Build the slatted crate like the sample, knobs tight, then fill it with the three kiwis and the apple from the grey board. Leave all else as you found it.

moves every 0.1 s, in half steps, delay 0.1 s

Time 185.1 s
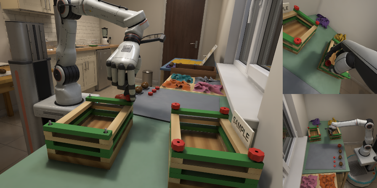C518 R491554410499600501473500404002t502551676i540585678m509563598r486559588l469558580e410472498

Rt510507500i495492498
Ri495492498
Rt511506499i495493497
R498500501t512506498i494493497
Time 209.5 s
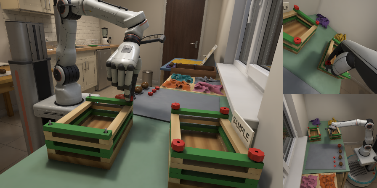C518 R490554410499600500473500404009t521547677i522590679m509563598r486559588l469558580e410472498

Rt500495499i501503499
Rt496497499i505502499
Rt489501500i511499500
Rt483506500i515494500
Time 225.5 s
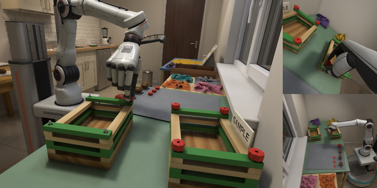C518 R491555410499600501473500404015t517542676i526593678m509563598r486559588l469558580e410472498

Rt491509500i508491500
Rt500510500i500491499
Rt508511499i495489498
Rt509511499i494489497
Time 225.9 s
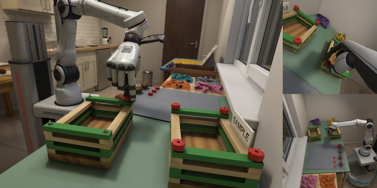C518 R491554410499600501473500404000t503552676i540583678m509563598r486559588l469558580e410472498

Rt510507500i495492498
Rt510506499i495493497
Rt512506498i495493497
Rt513507498i493493497
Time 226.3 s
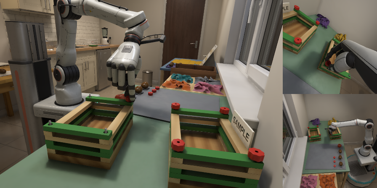C518 R491554410499600500473500404000t505552677i537583679m509563598r486559588l469558580e410472498

Rt513507498i492493497
Rt514508497i492492496
Rt513510497i493491497
Rt512511497i495490497
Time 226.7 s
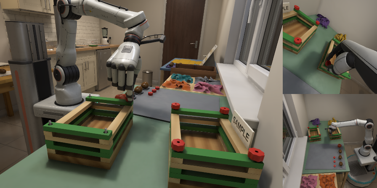C518 R491555410499600500473500404006t512548677i529588679m509563598r486559588l469558580e410472498

Rt511511497
Rt506508497i499492497
R498498501t504500499i499499499
Rt504495500i499504500
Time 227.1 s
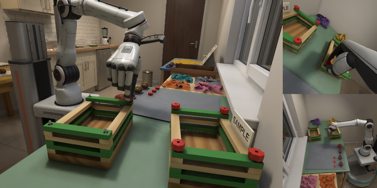C518 R491555410499600500473500404008t518546676i523589679m509563598r486559588l469558580e410472498

Ri499504500
hold
hold
hold
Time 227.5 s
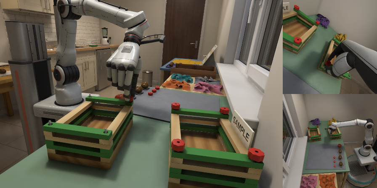C518 R491555410499600501473500404015t522542676i522594678m510563598r486559588l469558580e410472498

hold
Rt500499500i500499500m500500503r500499502l500500501
Rm499498506r500500503l501498504
Rr500500503l501498504
R498490501t500495500i500504500m499500504r500500503
R498470501i499504500
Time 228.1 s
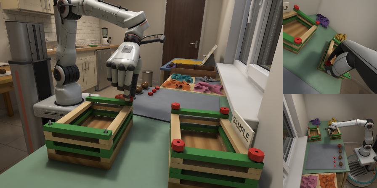C518 R491555410499600501473500404015t521541676i522593678m509561603r486558591l470556583e410472498

R502454514499498498500t500496500r500499502l500500501
R508452540499496498500
R518462566500494500500
R525482587500492500500
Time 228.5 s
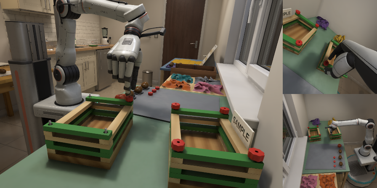C518 R492547414500600500474500403022t521536676i521597678m509562605r486557593l469556585e407471501

R527500598500492500500
R527510601502492499500
R526518600503492500500
R526524600503492500500
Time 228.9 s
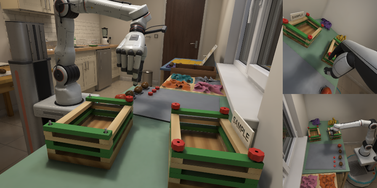C518 R498545434501600499480499402022t521536676i521597678m509562605r486557594l469556585e403470506

R527530598503492500500
R527536595503492500500i500500499
R526538594503490500500
R526538594503490500500
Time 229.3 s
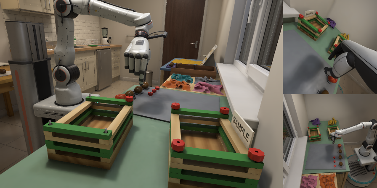C518 R504551455501600498485499401022t521536676i522597678m509562605r486557594l469556585e403470508

R526538597503492500500i500501500
R526538594503492500500
R526538594503492500500
R526540594504492499500
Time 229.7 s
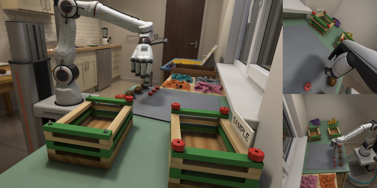C518 R510559475501600498492498400022t521536676i522597677m509562605r486557594l469556585e407470510

R524540588504492499500
R518538572503492500500
R513534552
R508528530
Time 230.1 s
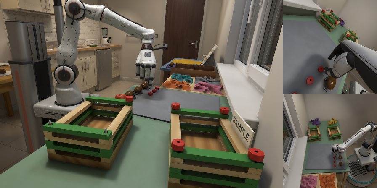C518 R515568494500600498497498400022t521536676i522597677m509562605r486557594l469556585e413472513

R503520513
hold
hold
hold
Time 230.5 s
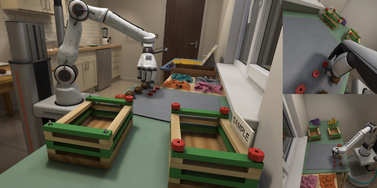C518 R516572499500600499498499400022t521536676i522597677m509562605r486557594l469556585e416473514

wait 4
R499500498
hold
hold
R497498497
hold
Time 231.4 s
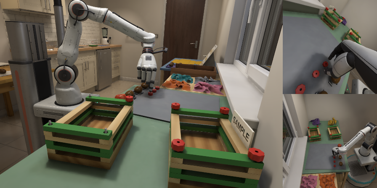C518 R516572498500600500498500400022t521536676i522597677m509562605r486557594l469556585e416473514

R499500498
R500512497
R502524493
R500530494501500502500
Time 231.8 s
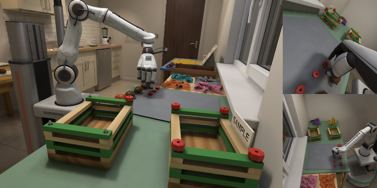C518 R516573498501600500498500400022t521536676i522597677m509562605r486557594l469556585e416473514

R499526498
R499514498
hold
hold
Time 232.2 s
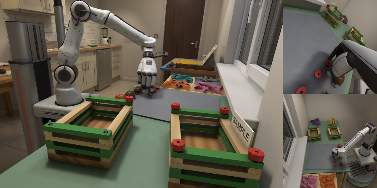C518 R517579498500600500498500400022t521536676i522597677m509562605r486557594l469556585e419474514

hold
Rt500502500
Rt500504500i499498500
Rt500504500
Rt500504500i499497500
Rt500503500i500497500
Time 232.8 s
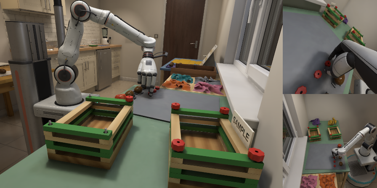C518 R517579497500600500498500400018t521539676i522596678m509562605r486557594l469556585e419473514

Rt500503500i500497500
Rt500503500i500496500
Rt500503500
Rt499503500i500496500
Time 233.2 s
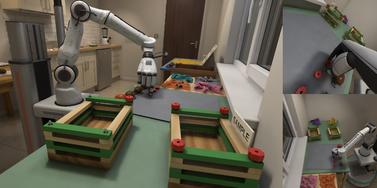C518 R517579497500600500498500400013t522543676i522593678m509562605r486557594l469556585e419473514

Rt500503500i501496500
Rt499500500
Rt501503499i500497499l501500499
Rt501508498i500493498m500500496r500500496l501500496
